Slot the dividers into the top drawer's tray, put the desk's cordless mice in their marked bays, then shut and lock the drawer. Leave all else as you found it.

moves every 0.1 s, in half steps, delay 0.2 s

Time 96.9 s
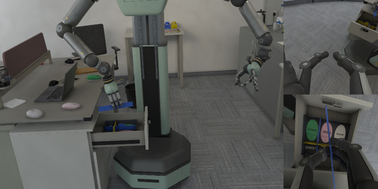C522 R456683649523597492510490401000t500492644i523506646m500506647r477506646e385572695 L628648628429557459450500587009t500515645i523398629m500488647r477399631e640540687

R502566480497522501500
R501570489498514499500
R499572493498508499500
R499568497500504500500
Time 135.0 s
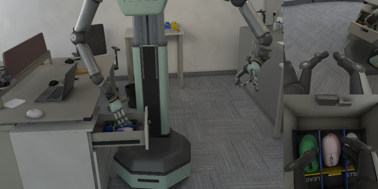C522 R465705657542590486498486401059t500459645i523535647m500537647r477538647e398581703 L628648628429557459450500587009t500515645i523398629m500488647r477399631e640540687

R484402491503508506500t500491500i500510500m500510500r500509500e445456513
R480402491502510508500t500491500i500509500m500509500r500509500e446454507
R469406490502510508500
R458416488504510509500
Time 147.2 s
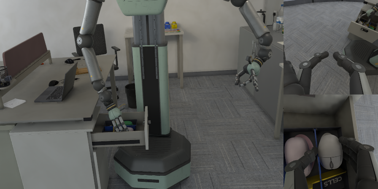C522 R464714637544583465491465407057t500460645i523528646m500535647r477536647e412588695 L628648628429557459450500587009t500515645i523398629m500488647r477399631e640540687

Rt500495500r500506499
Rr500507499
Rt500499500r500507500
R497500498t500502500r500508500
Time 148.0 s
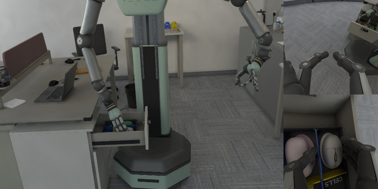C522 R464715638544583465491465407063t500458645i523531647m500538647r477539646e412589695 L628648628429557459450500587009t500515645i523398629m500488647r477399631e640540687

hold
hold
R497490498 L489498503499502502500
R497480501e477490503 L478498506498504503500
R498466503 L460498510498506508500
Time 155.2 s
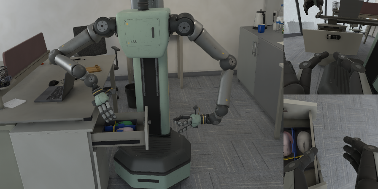C522 R450680614544583466491466406063t500459645i523539646m500539647r477539646e367609692 L541709648400500504504500600009t500515645i523398629m500488647r477399631e623630669

L412500506
L405500507
L422498505
L452498503500500500500
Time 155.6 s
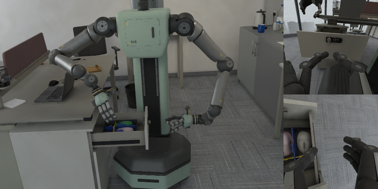C522 R450680614544583466491466406063t500459645i523539646m500539647r477539646e367609692 L524709649400500504504500600009t500515645i523398629m500488647r477399631e617636673

L478498502
hold
hold
L501500503
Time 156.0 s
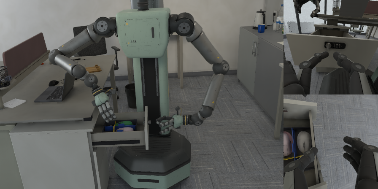C522 R450680614544583466491466406063t500459645i523539646m500539647r477539646e367609692 L515709649400500504504500600009t500515645i523398629m500488647r477399631e615638674

L499500502
L491498500
L479498497
L468498496499500502500
L463498496
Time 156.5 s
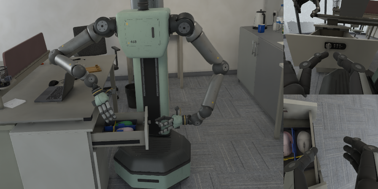C522 R450680614544583466491466406063t500459645i523539646m500539647r477539646e367609692 L513709649400500504504500600009t500515645i523398629m500488647r477399631e614639674

L465498497
L466498499
L460500503
L448498503
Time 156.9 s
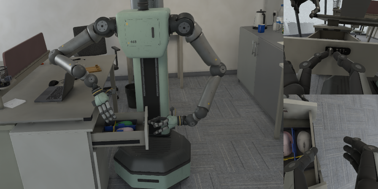C522 R450680614544583466491466406063t500459645i523539646m500539647r477539646e367609692 L504709648400499504504500600009t500514645i523398629m500487647r477399631e610642674

L429498504
L415498505
L406498505
L401498505
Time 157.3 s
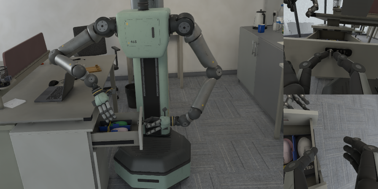C522 R450680614544583466491466406063t500459645i523539646m500539647r477539646e367609692 L491709649400499505505500600009t500515645i523398629m500487647r477399631e602647675

L399498505m500499500
L400498506
L401498505
L403498506
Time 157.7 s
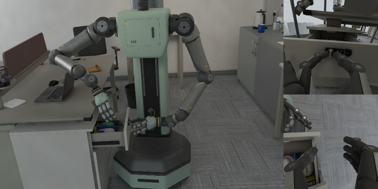C522 R450680614544583466491466406063t500459645i523539646m500539647r477539646e367609692 L470709649400499505505500600010t500515645i523398629m500487647r477399631e588653675

L401498505
L404498504
L413498504m500501500
L427498503
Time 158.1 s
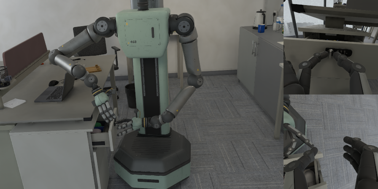C522 R450680614544583466491466406063t500459645i523539646m500539647r477539646e367609692 L448708650400499505505500600010t500515645i523398629m500486647r477399631e572656673

L445498504
L459498504t500501500e468502491
L469498503e476502494
L474498502e477500496
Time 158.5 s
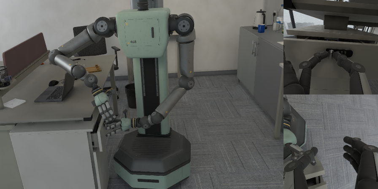C522 R450680614544583466491466406063t500459645i523539646m500539647r477539646e367609692 L435708651400499504504500600009t500514645i523398629m500487647r477399631e561657671

L476498503e479498497
L476498503t500501500e480498496
L478498502e480498496
L483498502e483498497
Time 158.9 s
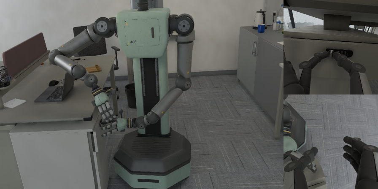C522 R450680614544583466491466406063t500459645i523539646m500539647r477539646e367610692 L429708651400500504504500600009t500514645i523398629m500487647r477399631e556657670

L487498502e488498498
L495500502e492498498
L497500501t500501501m500499500
hold
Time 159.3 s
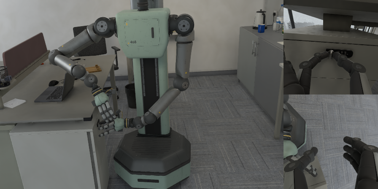C522 R450680614544583466491466406063t500459645i523539646m500539647r477539646e367609692 L427708651400499504504500600008t500514644i523398629m500488646r477399631e553657669

hold
L503498502
L510498503500498500500t500498499m500505498r500499499
Lt500496498i500501501m500508497r500501500
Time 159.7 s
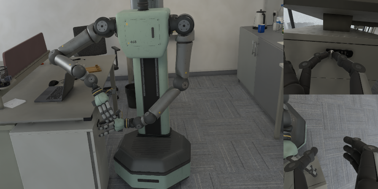C522 R450680614544583466491466406063t500459645i523539646m500539647r477539646e367609692 L427708651400499504504500600009t500514645i523398629m500487646r477399631e554657669

Lt500495498i500502502m500509497r500501501
Lm500506498r500501500
Lt500497499i500503503m500506498r500500499
Lt500496499i500504503m500507497r500501500
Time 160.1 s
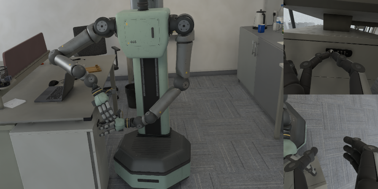C522 R450680614544583466491466406063t500459645i523539646m500539647r477539646e367609692 L428708651400500504504500600002t500511643i523399630m500491645r477402633e554657670

Lt500495499i500505504m500509497r500504503
L502498501i500505504m500510496r500503502
Lt500494498i500504503m500512495r500503503
L502500501t500493497i500505503m500514494r500503503
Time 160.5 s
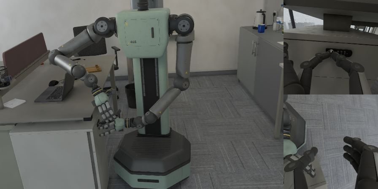C522 R450680614544583466491466406063t500459645i523539646m500539647r477539646e367609692 L428708651400500504504500600001t500510644i523404634m500491645r477405635e554657670

Lt500492496i500504503m500515493r500504503
Lt500491496i500503503m500516492
Lt500490496i500503502m500517492r500502501
Lm500518491r500503502
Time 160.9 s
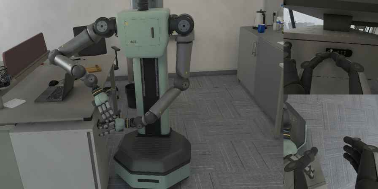C522 R450680614544583466491466406063t500459645i523539646m500539647r477539646e367609692 L428708651400499504504500600000t500510643i523408637m500492645r477409638e554657670

Lt500489495i500501500m500519490r500503502
L502500501t500488494i500502501m500521489r500503502
L502500501498502499500
L502500501494502499500t500487494i500503502m500523488r500503501
L502500501488500500500t500486493i500503502m500524487r500503501
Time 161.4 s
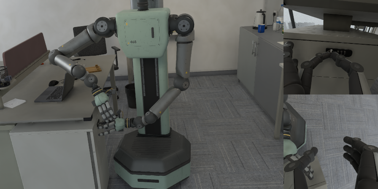C522 R450680614544583466491466406063t500459645i523539646m500539647r477539646e367609692 L428708651400500504504500600000t500509643i523412640m500492645r477412640e554657670

L502500501481500501500t500485493i500503502m500525486r500503501
L502500501474500502500t500484492i500503502m500526485r500502501
L501500503470500501500
L501498503470500501500t500483491i500503501m500528483r500502502
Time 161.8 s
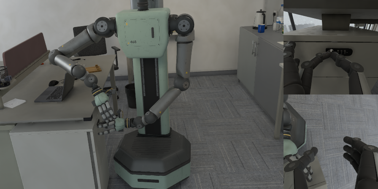C522 R450680614544583466491466406063t500459645i523539646m500539647r477539646e367609692 L428708651400500504504511599000t500509643i523415641m500492645r477415641e555657669

L502498501470500501500
L501498503467500502500t500482490i500502501m500530481r500503502
L501498503467500502500t500481489i500502501m500531480
L501498503467500502500t500480489m500532479
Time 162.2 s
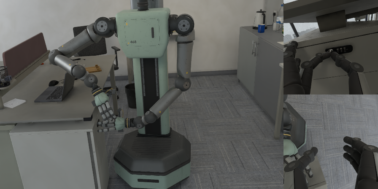C522 R450680614544583466491466406063t500459645i523539646m500539647r477539646e367609692 L428708651400500504504533594000t500509643i523418643m500492645r477417643e556657667

L501498503467500502500i500503501r500502501
L499498502467500502500
L499498502467500502500
L499498502467500502500i500501501r500502501
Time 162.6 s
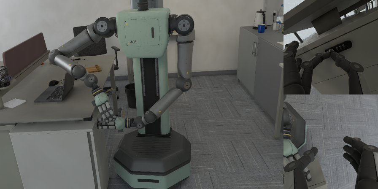C522 R450680614544583466491466406063t500459645i523539646m500539647r477539646e367609692 L428708651400500504503555583000t500509643i523421644m500492645r477419644e557657666

L499498502467500502500
L499498502468500500500
L499498502468500500500
L499498502467500502500
